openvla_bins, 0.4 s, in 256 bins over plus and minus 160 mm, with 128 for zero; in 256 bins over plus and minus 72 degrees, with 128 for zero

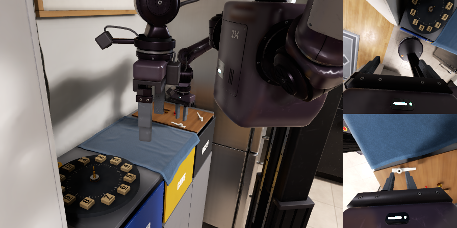R 46 15 1209, -5 91 40, -79 -28 54, 29. L -35 11 494, -5 91 40, 15 -39 91, 110. Base. Camera 553, 5 -91 -40

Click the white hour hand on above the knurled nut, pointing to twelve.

128 139 131 128 128 128 68 128 128 128 128 128 128 255 128 128 128
